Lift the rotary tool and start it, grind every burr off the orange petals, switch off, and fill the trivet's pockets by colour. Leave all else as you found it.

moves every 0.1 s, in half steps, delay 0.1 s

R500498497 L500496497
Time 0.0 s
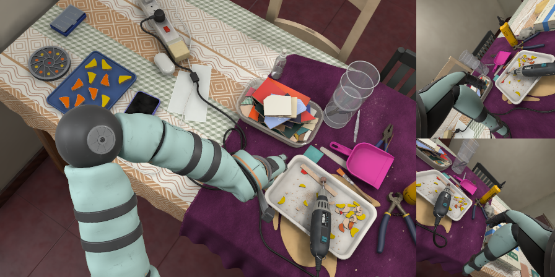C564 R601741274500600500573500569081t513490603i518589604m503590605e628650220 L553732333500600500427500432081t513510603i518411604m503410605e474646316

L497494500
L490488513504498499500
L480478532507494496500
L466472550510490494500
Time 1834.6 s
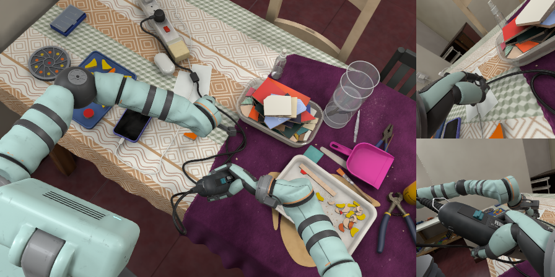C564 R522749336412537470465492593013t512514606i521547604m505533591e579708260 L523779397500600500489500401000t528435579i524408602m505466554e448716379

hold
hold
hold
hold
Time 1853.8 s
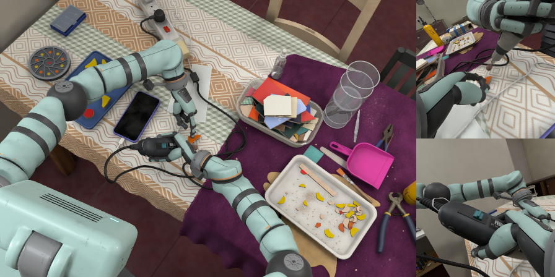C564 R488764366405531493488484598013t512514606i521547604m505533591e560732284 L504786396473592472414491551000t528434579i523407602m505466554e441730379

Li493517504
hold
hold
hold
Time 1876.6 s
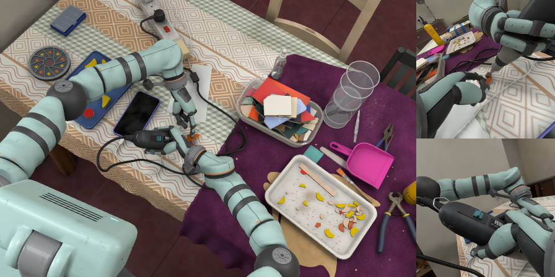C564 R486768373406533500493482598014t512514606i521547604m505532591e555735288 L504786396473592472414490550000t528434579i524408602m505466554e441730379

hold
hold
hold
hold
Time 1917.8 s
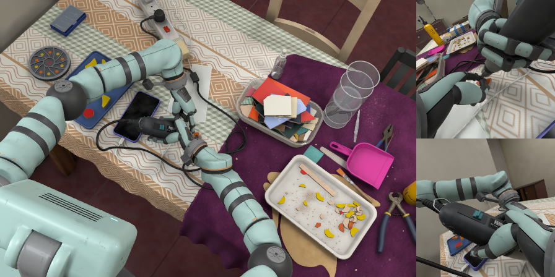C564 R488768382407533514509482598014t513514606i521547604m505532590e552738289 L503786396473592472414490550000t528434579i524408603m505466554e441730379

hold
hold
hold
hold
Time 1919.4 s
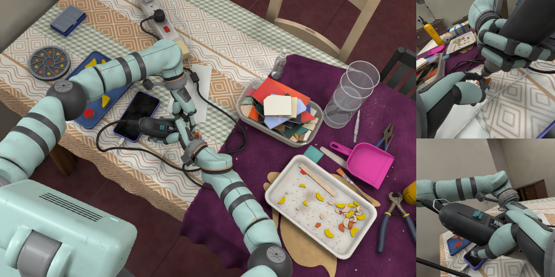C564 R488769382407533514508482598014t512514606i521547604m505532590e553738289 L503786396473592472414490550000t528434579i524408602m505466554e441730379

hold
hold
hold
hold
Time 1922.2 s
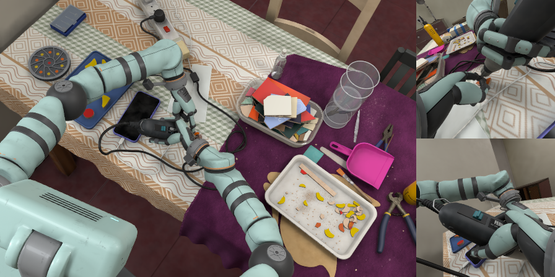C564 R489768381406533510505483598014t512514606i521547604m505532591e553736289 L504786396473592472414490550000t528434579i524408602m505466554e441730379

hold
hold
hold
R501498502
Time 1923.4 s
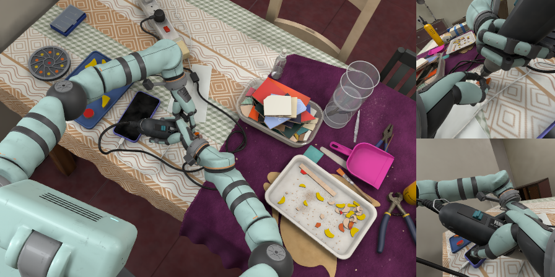C564 R489769381406533510505483598014t512514606i521547604m505532590e553736289 L504786396473592472414490550000t528434579i524408602m505466554e441730379

hold
hold
hold
hold
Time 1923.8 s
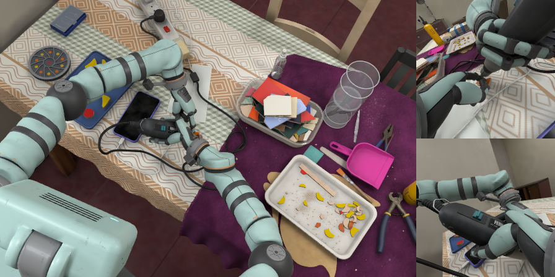C564 R489769381406533510505483598014t512514606i521547604m505532590e553736289 L504786396473592472414490550000t528434579i524408602m505466554e441730379

hold
hold
hold
hold
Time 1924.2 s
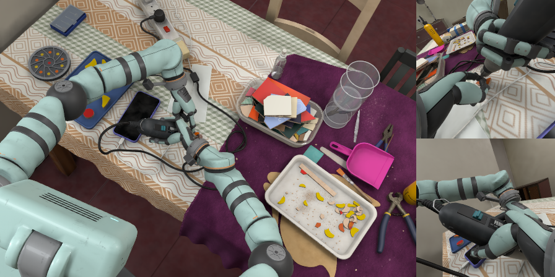C564 R489769381406533510505483598014t512514606i521547604m505532590e553736289 L504786396473592472414490550000t528434579i524408602m505466554e441730379

hold
hold
hold
Li494511503
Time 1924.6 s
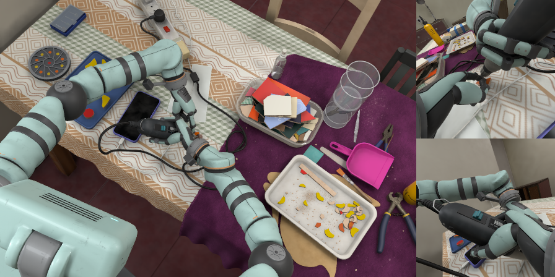C564 R489769381406533510505483598014t512514606i521547604m505532590e553736289 L504786396473592472414490550000t528434579i524408602m505466554e441730379

R501498502
hold
hold
hold
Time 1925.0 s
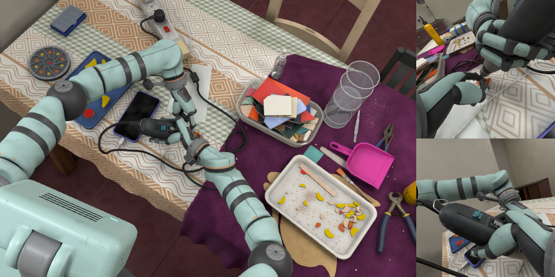C564 R489769382406533510505483598014t513514606i521547604m505532590e552736290 L504786396473592472414490550000t528434579i524408602m505466554e441730379

hold
hold
hold
hold
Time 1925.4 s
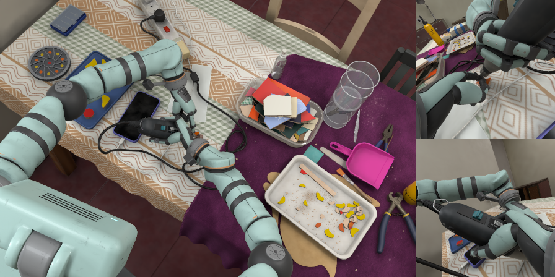C564 R489769382406533511505483598014t513514606i521547604m505532590e552736290 L504786396473592472414490550000t528434579i524408602m505466554e441730379

hold
hold
hold
hold
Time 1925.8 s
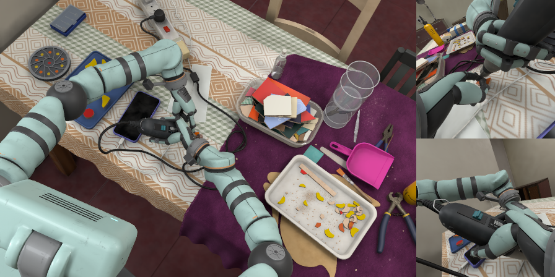C564 R489769382406533511505483598014t513514606i521547604m505532590e552736290 L504786396473592472414490550000t528434579i524408602m505466554e441730379

hold
hold
hold
hold
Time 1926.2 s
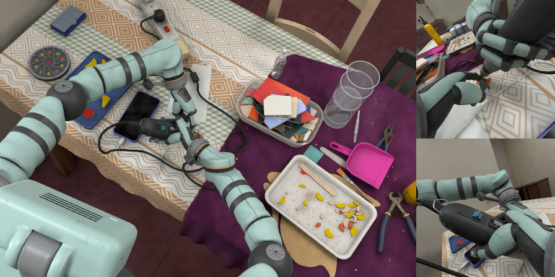C564 R489769382406533510505483598014t513514606i521547604m505532590e552736290 L504786396473592472414490550000t528434579i524408602m505466554e441730379

hold
hold
hold
hold
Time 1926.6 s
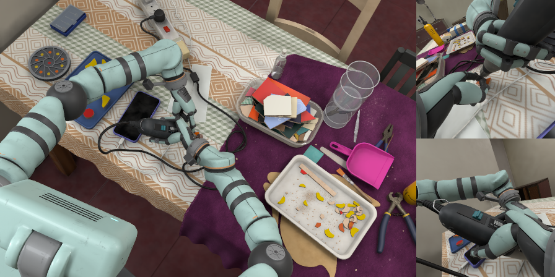C564 R489769382406533511505483598014t513514606i521547604m505532590e552736290 L504786396473592472414490550000t528434579i524408602m505466554e441730379

hold
hold
R501496502
hold
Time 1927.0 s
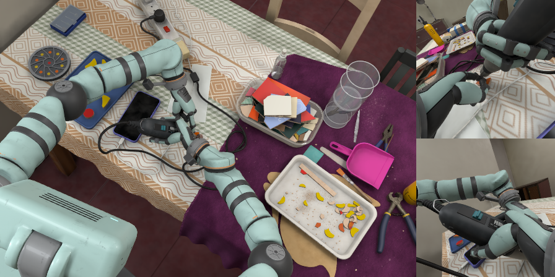C564 R489769382406533511505483598014t513514606i521547604m505532590e552736290 L504786396473592472414490550000t528434579i524408602m505466554e441730379

hold
R502498499
hold
hold
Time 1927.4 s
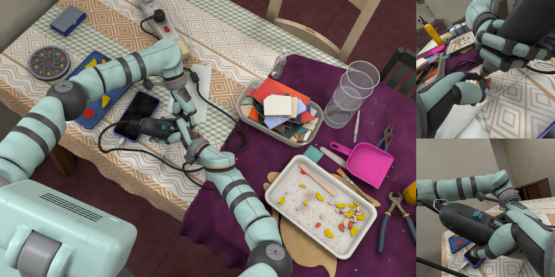C564 R489769382406533511505483598014t513514606i521547604m505532590e552736290 L504786396473592472414490550000t528434579i524408602m505466554e441730379

hold
hold
hold
hold
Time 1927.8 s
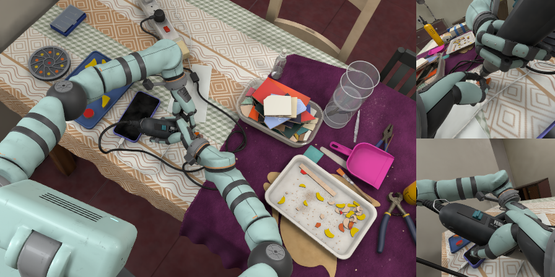C564 R489769382406533511505483598014t513514606i521547604m505532590e552736290 L504786396473592472414490550000t528434579i524408602m505466554e441730379

hold
Li493511503
hold
hold
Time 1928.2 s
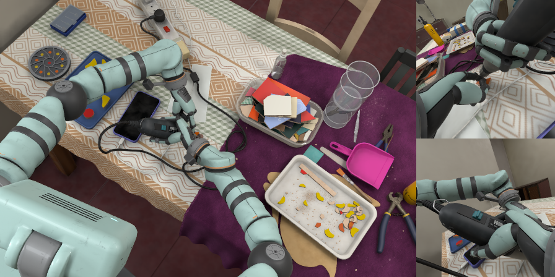C564 R489769382406533511505483598014t513514606i521547604m505532590e552736290 L504786396473592472414490550000t528434579i524408602m505466554e441730379

hold
hold
hold
hold
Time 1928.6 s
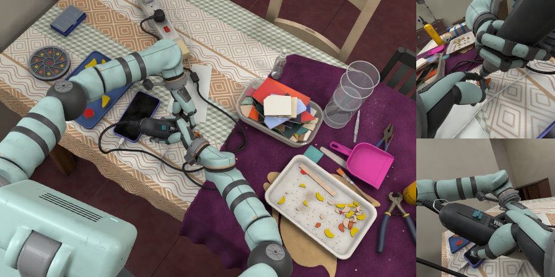C564 R489769382406533511505483598014t513514606i521547604m505532590e552736290 L504786396473592472414490550000t528434579i524408602m505466554e441730379

hold
R504494499 Li494511504
R508492494
R515488484500496500500
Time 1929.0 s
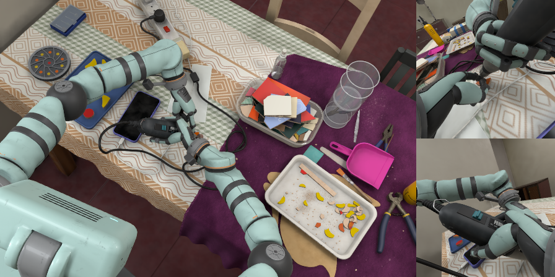C564 R490769382406533511505483598014t513514606i521547604m505532590e552736290 L504786396473592472414490550000t528434579i524408602m505466554e441730379

R522484473500494500500 Li494512503
R535478457497490500500 Li494513503
R543474443496484498500 L495512497
R549470435496480498500 L495504497i494511503
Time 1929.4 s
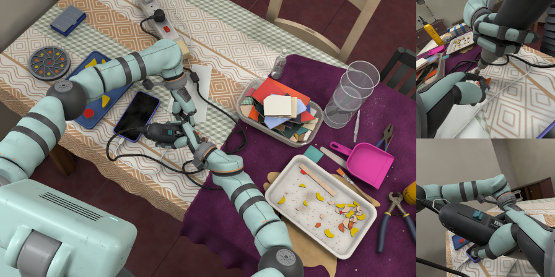C564 R496765374406533505500484599014t512514606i521547604m505532591e561731284 L504786396473592472414491550000t528434579i524408602m505466554e441730379

R551468430496478498500e546462461 L495492497i494510502
R553468429495478497500e542462459 L495480497508492506500i495510502
R551468428496478495500e536456462 L499472493510480505500i497508501
R550466426497478497500e530456464 L502474490513464502500i502496499
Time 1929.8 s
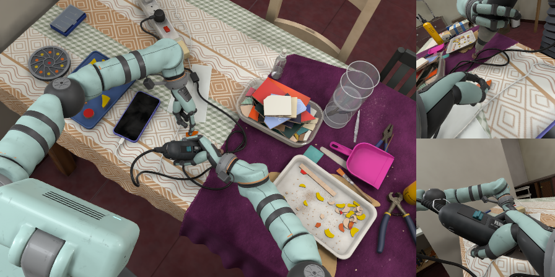C564 R506761361406535492487486598014t512514606i521547604m505532591e569724276 L503784396472592473413487548000t528434579i519417604m505466554e438728380

R549466425496478498500e526460465 L505484488514452501500i505492498
R547470429495478497500e521462469 L508492488516446500500i505491498
R545472436495480497500e516468473 L510494487516444500500i503494498
R535478452496484498500e510478481 L510494487514444498500i502497499
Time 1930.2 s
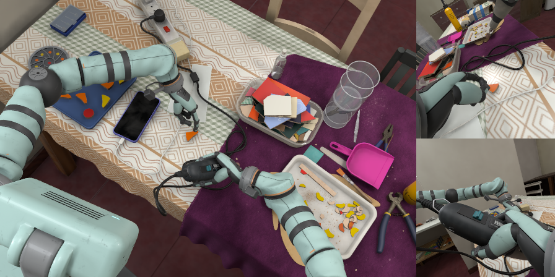C564 R516754345409536478472489595014t512514606i521547604m505532591e576715267 L505781394479594475403482516000t528434579i523411603m505466554e425724384

R522486471499490498500e504488492 L509494489514444498500
R508492485e500494500 L509494489516444500500
R502494493 L510492487516444500500
L510494487514442498500
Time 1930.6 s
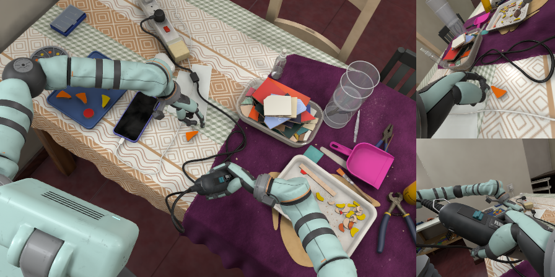C564 R522752337412536470465491593014t512514606i521547604m505532591e578711263 L508780392490597480407484467000t528434579i524408602m505466554e419716385

R499496498500498500500 L511494488516442500500
L511494488516444500500
L511492488516444500500
L510494487516442500500
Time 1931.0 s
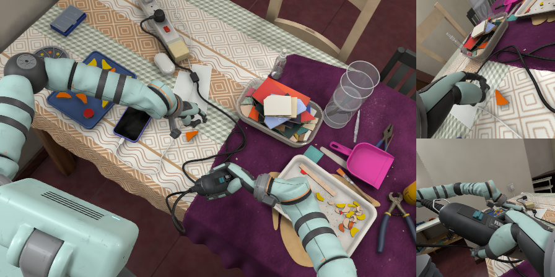C564 R522752337412536469464491593014t512514606i521547604m505532591e578712263 L510780390497599488426489434000t528434579i524408602m505466554e422714385

L511492488516444500500
L509494489513454500500
L506494492510466499500
L502496493506482500500
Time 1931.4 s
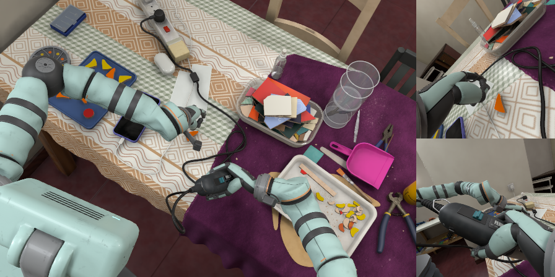C564 R522752337412536469464491593014t512514606i521547604m505532591e578712263 L513779388500600499460499408000t528434579i524408602m505466554e433715384

L499498496
hold
hold
hold
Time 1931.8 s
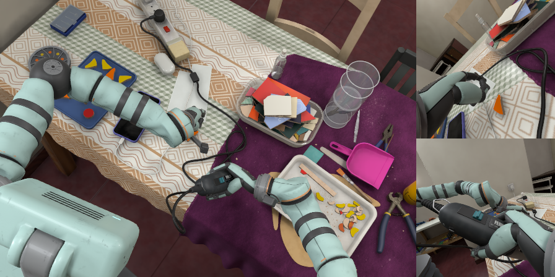C564 R522752337412536469464491593014t512514606i521547604m505532591e578712263 L514779388500600500465500406000t528434579i524408602m505466554e434715383

hold
hold
R497494497 L497498497
hold
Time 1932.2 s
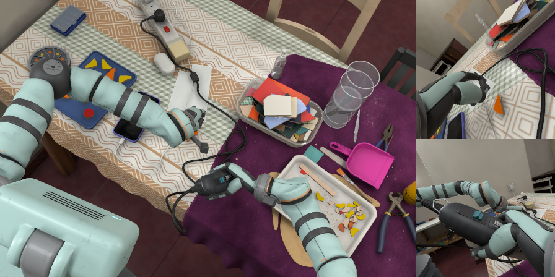C564 R522752337412536469464491593014t512514606i521547604m505532591e578712263 L514779388500600500465500406000t528434579i524408602m505466554e434715383

L499498498
hold
hold
hold
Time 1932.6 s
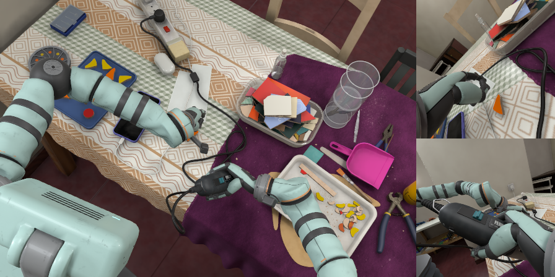C564 R522752337412536469464491593014t512514606i521547604m505532591e578711263 L514779388500600500465500406000t528434579i524408602m505466554e435715383

R497496497 L505496506500494500500
L513496515500486500500
L523496527500476500500
L531498534502470499500
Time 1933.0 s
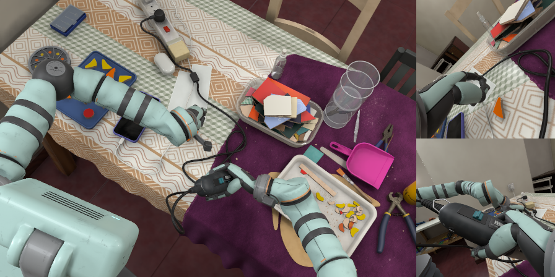C564 R522752337412536469464491593014t512514606i521547604m505532591e578712263 L515779390500600500469500405000t528434579i524408602m505466554e437715383

L527498529502474499500
L518496521502482499500
L508496509500490500500
hold
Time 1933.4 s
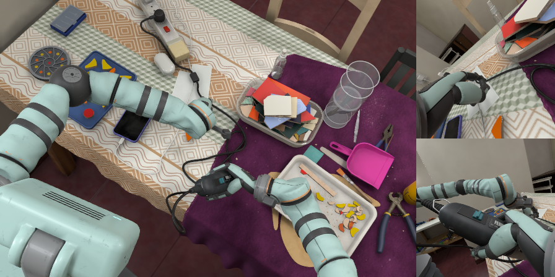C564 R522752337412536469464491593014t512514606i521547604m505532591e578712263 L521779396500600500488500401000t528434579i524408602m505466554e445717380

hold
hold
L494496500499508498500
L492496499496518498500
